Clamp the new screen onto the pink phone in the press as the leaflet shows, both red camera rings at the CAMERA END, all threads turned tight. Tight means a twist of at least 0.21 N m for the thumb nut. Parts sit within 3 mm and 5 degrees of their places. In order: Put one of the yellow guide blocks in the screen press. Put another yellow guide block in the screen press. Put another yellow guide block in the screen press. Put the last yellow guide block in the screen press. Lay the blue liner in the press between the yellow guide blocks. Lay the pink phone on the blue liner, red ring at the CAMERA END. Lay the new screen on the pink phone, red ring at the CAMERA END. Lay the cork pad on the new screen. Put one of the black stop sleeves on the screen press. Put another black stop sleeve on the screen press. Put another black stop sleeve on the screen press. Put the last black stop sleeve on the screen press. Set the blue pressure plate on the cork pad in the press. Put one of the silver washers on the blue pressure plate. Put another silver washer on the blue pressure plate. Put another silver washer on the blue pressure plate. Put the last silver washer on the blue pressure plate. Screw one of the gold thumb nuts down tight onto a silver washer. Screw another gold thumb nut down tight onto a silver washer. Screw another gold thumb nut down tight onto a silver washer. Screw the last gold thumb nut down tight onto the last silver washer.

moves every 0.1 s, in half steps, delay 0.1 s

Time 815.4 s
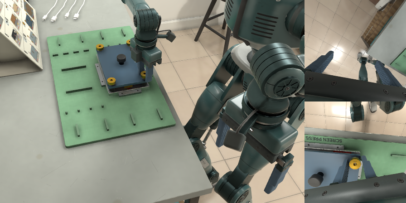C544 R498697481499600500566500425034e483649554 L545634347501600500441500581110e617593362

R500500500500378500500
R500500500500378500500
R500500500500378500500
R500500500500378500500
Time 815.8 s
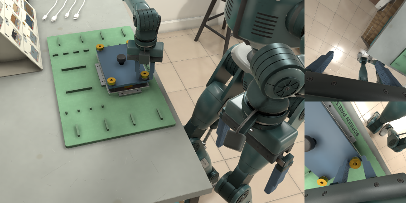C544 R498697481499600500600501504034e482646554 L545634347501600500441500581110e617593362

R500500500500378500500
R499500502500378500500
R499500502500376500500
R500500500500378500500
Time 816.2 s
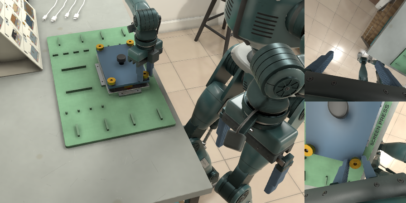C544 R498697481499600500561501579034e481643554 L545634347501600500441500581110e617593362

R500500500500378500500
R500500500501378498500e494484500
R500500500500378500500
R500500500500378500500
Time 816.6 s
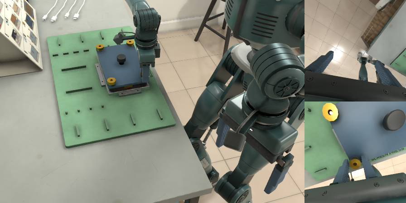C544 R498697481500600500466500594034e480640554 L545634347501600500441500581110e617593362

R500500500500378500500
R500500500500378500500
R500500500500378500500
R500498500500404500500
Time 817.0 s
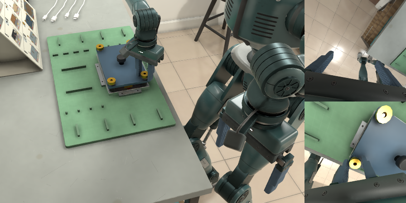C544 R498697481500600500410500544034e479638554 L545634347501600500441500581110e617593362

R500500500500452500500
R500500500500486500500
hold
hold
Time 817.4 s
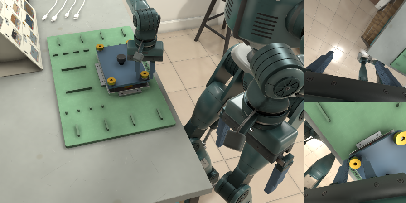C544 R498697481500600500400500501034e479637554 L545634347501600500441500581110e617593362

R500500500500500500466
hold
hold
hold
hold
